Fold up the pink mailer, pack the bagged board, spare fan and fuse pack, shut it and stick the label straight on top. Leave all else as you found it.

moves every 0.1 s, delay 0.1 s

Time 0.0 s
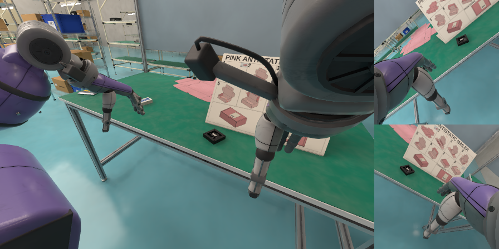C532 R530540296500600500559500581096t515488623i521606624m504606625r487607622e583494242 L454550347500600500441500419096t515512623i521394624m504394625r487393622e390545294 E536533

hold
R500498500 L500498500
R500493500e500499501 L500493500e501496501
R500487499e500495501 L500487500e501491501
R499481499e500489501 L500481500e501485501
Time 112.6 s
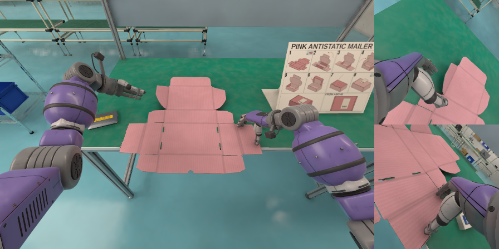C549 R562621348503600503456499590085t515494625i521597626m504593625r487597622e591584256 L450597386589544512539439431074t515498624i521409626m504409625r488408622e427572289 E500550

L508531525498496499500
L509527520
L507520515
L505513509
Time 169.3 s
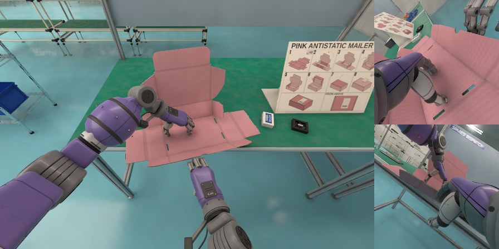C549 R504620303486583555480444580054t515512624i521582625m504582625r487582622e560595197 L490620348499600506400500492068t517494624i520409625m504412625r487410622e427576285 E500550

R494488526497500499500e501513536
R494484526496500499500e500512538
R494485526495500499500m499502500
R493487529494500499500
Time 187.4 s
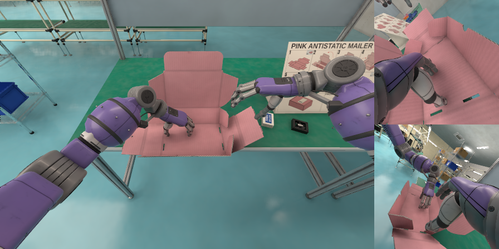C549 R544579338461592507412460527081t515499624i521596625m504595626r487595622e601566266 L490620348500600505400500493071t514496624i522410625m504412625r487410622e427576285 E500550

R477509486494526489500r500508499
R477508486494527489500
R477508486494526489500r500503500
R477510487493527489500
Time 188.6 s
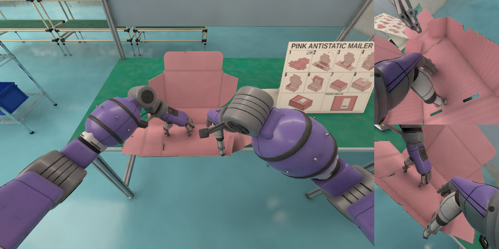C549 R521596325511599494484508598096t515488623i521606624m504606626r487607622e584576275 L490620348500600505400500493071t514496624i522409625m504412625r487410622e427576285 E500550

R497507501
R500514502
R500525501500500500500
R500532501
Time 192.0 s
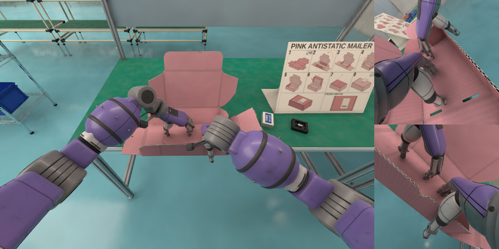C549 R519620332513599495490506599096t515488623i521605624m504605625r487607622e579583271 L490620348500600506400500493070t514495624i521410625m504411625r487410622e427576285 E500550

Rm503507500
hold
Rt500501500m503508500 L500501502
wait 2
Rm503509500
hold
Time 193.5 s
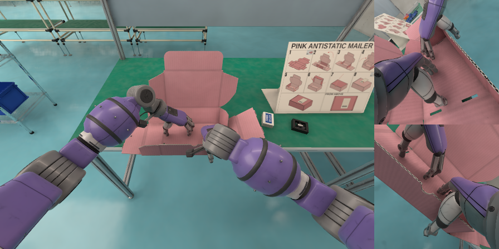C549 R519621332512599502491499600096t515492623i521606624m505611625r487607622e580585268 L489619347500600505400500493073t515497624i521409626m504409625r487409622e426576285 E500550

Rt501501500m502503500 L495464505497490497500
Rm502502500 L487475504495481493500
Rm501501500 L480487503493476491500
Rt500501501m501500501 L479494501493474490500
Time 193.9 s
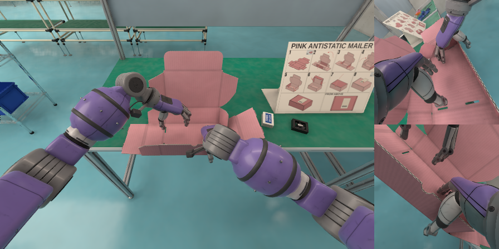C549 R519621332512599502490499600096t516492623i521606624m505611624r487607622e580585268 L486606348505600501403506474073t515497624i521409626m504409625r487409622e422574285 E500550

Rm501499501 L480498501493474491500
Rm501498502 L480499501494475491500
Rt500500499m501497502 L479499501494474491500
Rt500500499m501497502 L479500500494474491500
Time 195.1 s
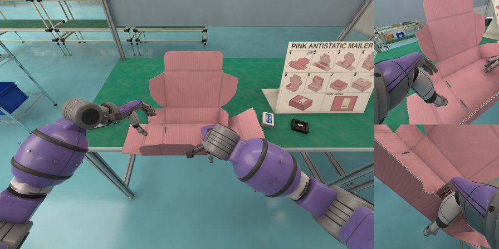C549 R519621332512599503490498599096t515492623i521604625m504609624r487607622e580585267 L462603347545589504486512402073t515497624i521409626m504409625r487409622e407584257 E500550

R502511498i501503499m501492503 L466517505496485495500
Ri501504499m501491503 L470519507
L481515506
Ri501503499m501490503
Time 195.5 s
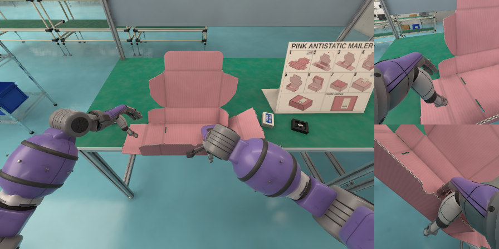C549 R519621332512599503490498599096t515492623i521607624m504609625r487607622e580585267 L449609349550586508504507400073t515497624i521409626m504409625r487409622e405586251 E500550

Ri500499500 L499502501
hold
Rm501489503
Rm501489502
hold
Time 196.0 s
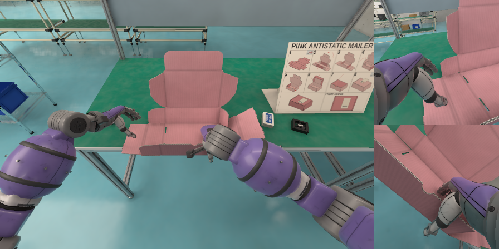C549 R519621332512599503490498599096t515492623i521606624m504608625r487607622e580585267 L448609349550586508503508400073t515497624i521409626m504409625r487409622e404585251 E500550

Rm501488502
Rt501500500
hold
Rm501487503
hold
hold
Rt499500500m501486503
hold
hold
Rm501485503
hold
hold
Rm501484502
hold
hold
hold
Rm501483503
hold
hold
Rm501482502
hold
hold
hold
Rm501481502
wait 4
Le504503500
Le515511500
L501501501e527518500
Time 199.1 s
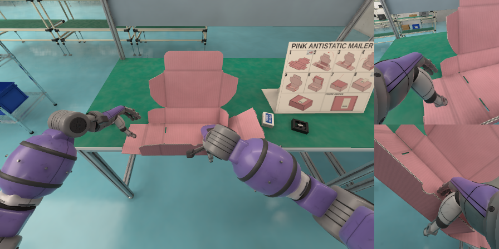C549 R519621332512599504490498599096t516492623i521606624m504606625r487607622e580584267 L448609349550586508503508400073t515497624i521409626m504409625r487409622e405586251 E500550

Le533520501
Le535518502
Rm501482503 L500501501e537516504
Le535513505
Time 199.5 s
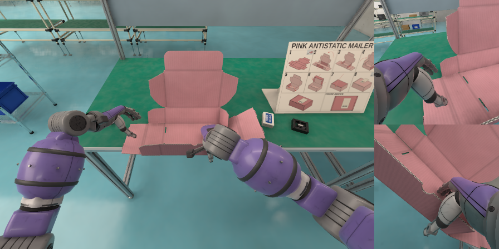C549 R519621332512599504490498599096t516492623i521606624m504606625r487607622e580584267 L448609349550586508503508400073t515497624i521409626m504409625r487409622e417593251 E500550

hold
hold
hold
hold
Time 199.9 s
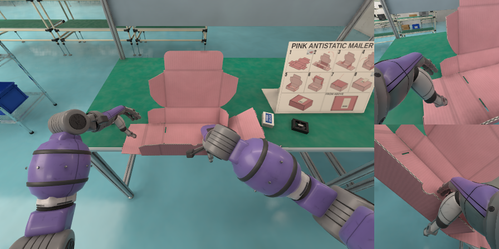C549 R519621332512599504490497599096t516492623i521606624m504606625r487607622e580584267 L448609349550586508503508400073t515497624i521409626m504409625r487409622e426596252 E500550

hold
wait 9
R502513496 L501504510t500495500i500503500m500505500r500505500
R502515496 L501508519i500509500
R502515496 L500511527t500495500i500504500m500505500r500505500
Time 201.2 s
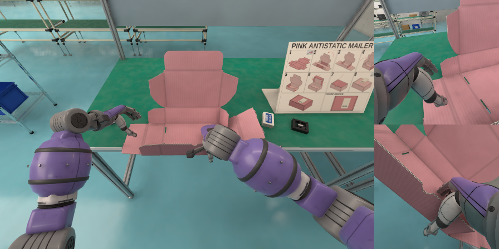C549 R519621332512599504490497599096t516492623i521606624m504606625r487607622e580585267 L448610352550586508503508400069t515495624i521411626m504411625r487411622e426596253 E500550

Rm502483502 L500513530t500495500i500504500m500505500r500505500
L502514533t501500500i500499500m500500501
L506514530t501489500i500507500m500503500
L515512520t500498500i500501500
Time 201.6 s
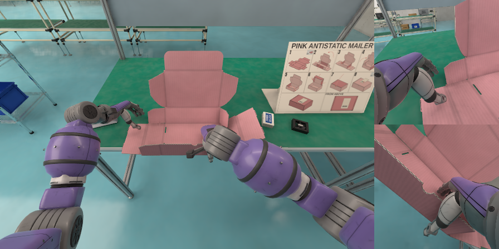C549 R519621332512599504490497599096t516492623i521606624m504606625r487607622e580585267 L449615363550586508503507400060t515491624i521416626m504415625r487417622e428593262 E500550

L523509509t500493500i500503500
L524506502t500503500i500499500
L519503497e502503495
L511499487e495505487
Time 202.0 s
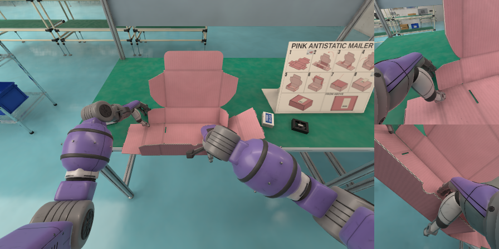C549 R519621332512599504490497599096t516492623i521606624m504606625r487607622e580585267 L457618367550586508503507400053t515486625i521419626m504418625r487417622e433592266 E500550

L506495477
L504493472
L505492472
L510493474
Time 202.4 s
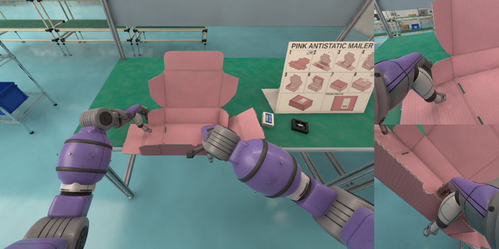C549 R519621332512599504490497599096t516492623i521606624m504606625r487607622e580585267 L460616357549587509504508400055t515488625i521418626m504418625r487417622e431595259 E500550

L516493477
L522493481i500501499
Rm502483503 L525495485i500502499
L528497491e504502497
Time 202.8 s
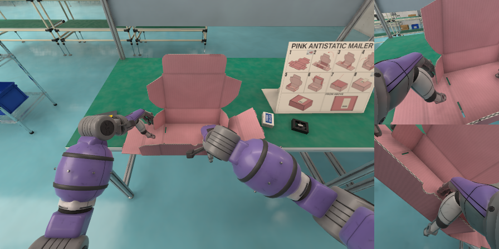C549 R519621332512599504490497599096t516492623i521606624m504606625r487607622e580585267 L466613348549587509504508400056t515488625i521417625m504418625r487417622e432598251 E500550

L530500497i501502500e502500502
L530502504i501502500e504499508
L530504510e504497513
L527506516e502495518
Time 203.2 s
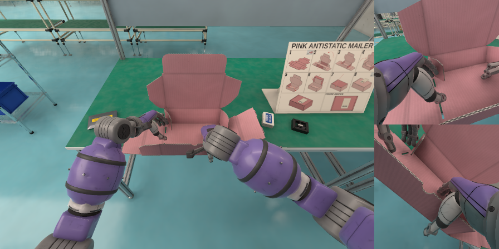C549 R519621332512599504490497599096t516492623i521606624m504606625r487607622e580585267 L478612347550586508503508400055t515488625i521419625m504418625r487417622e435599251 E500550

L521507519e498493520
L513505513i500499501e498494514
L502502504
L489498492
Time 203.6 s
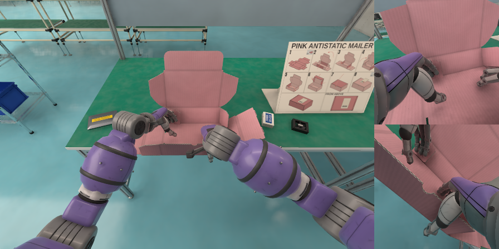C549 R519621332512599504490497599096t516492623i521606624m504606625r487607622e580585267 L486614352550586508503507400055t515488625i521419625m504418625r487417622e435597257 E500550

L477495484i500499500
L467495485
L464497492
L462501501
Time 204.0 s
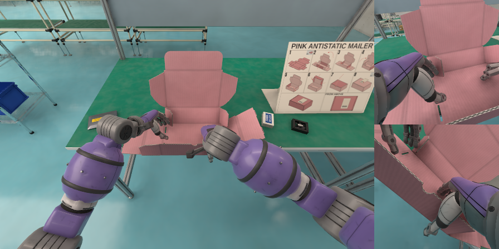C549 R519621333512599504490497599096t516492623i521606624m504606625r487607622e580585267 L476613347549586509503508400055t515488625i521419626m504418625r487417622e428597253 E500550

L466501508
L476488508
L488472504500501501500
L494461497503503503500
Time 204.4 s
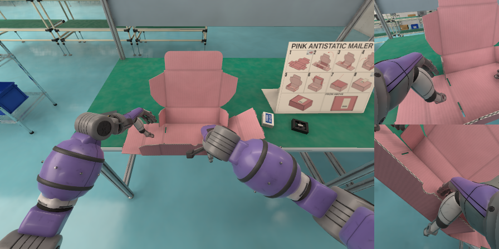C549 R519621332512599504490497599096t516492623i521606624m504606625r487607622e580585267 L464609348550586508503508400055t515488625i521418626m504418625r487417622e420594252 E500550

L496460490507505506500
Rm501483503 L499471481511509509500
L503486475514512512500
L504497473516513514500
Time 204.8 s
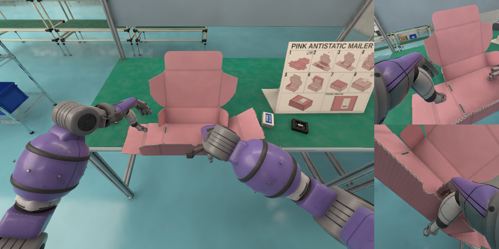C549 R519621332512599504490497599096t516492623i521606624m504606625r487607622e580585267 L462596343542590514493519402055t515488625i521418626m504418625r487417622e414591252 E500550

L504500472517513514500
L504500472516513514500
L505500472516513513500
Rm501483502 L504500477514511511500
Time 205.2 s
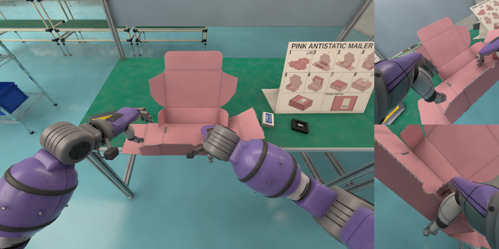C549 R519621332512599505490497599096t516492623i521606624m504606625r487607622e580585267 L463595331527591530470538413055t515488625i521418626m504418625r487417622e406589239 E500550

L503501483510508509500
L502501491505505505500
L501501498
L500501501500500500500
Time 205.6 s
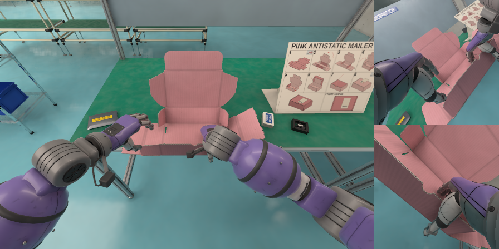C549 R519621332512599504490497599096t516492623i521606624m504606625r487607622e580585267 L464595325521589539457545422055t515488625i521418626m504418625r487417622e402587231 E500550

hold
Rm502484503
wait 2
L500500502
L499500502
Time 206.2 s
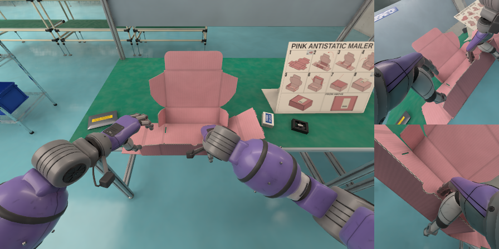C549 R519621332512599504490497599096t516492623i521606624m504606625r487607622e580585267 L464595325521589540457545422055t515488625i521418626m504418625r487417622e402587230 E500550

L499500501
Rm502484502
hold
hold
hold
hold
hold
hold
hold
hold
Rt501500500
Rm502484503
hold
hold
Rt499500500
hold
hold
hold
hold
hold
hold
hold
hold
Rm501483503
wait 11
Rm502484503
hold
hold
hold
L500513501
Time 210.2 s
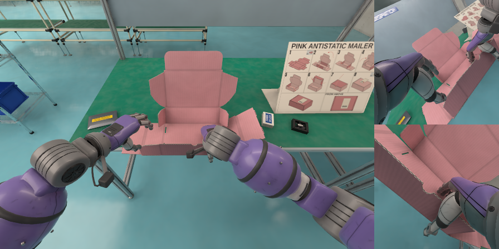C549 R519621332512599504490497599096t516492623i521606624m504606625r487607622e580585267 L464594325521589540457545422055t515488625i521418626m504418625r487417622e401586230 E500550

L500525501
L501532501
L500531501
L500532501
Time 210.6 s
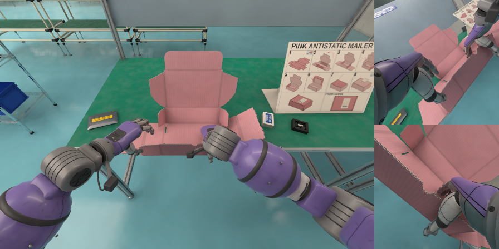C549 R519621332512599504490497599096t516492623i521606624m504606625r487607622e580585267 L464602325521589540457545422055t515488625i521418626m504418625r487417622e403587227 E500550

L500530503500501500500
L502519514500505500500
L503507525500511500500
L506500531500517500500
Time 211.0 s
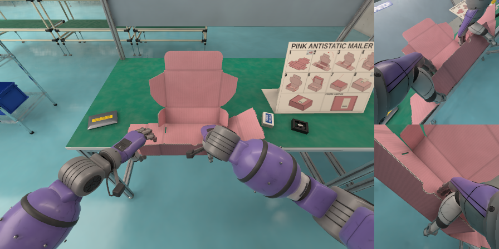C549 R519621333512599505490497599096t516492623i521606624m504607625r487607622e580585267 L464613327523589539455545423055t515488625i521418626m504418625r487417622e403588227 E500550

L510499529499522500500e474468558
L515499526499524500500t499499500
L519499523500525500500
L524499517500524499500t499498500
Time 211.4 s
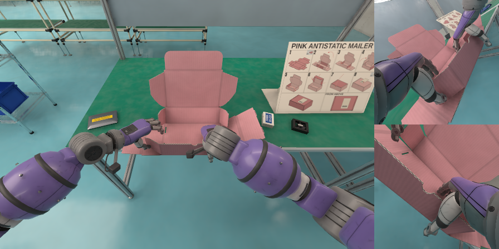C549 R519621332512599505490497599096t516492623i521606624m504606625r487607622e580585267 L469613338532590531435544439057t516490625i521418626m504418625r487417622e394577249 E500550

Rm502484502 L529499511500524499500t499497500
L531499504500524499500
L530499498500523499500
L529500492500520500500t500496500
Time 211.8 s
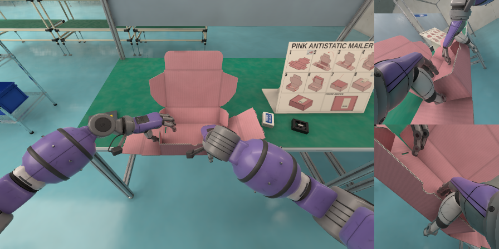C549 R519621332512599505490497599096t516492623i521606624m504606625r487607622e580585267 L480613341541589519418545464057t514490625i521418626m504418625r487417622e401576264 E500550

L528500488499517500500
L524501483499511500500
L520501482500506500500
L513502487
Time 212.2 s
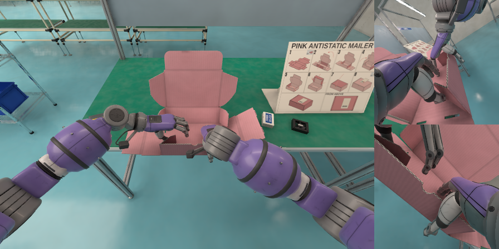C549 R519621332512599504490497599096t516492623i521606624m504606625r487607622e580585267 L491612336544589508412545484055t514488625i521418626m504418625r487417622e408578270 E500550

L504501497t502498500
L492501510499498500500
Rm501484503 L482501518499496500500
L476500520500491500500
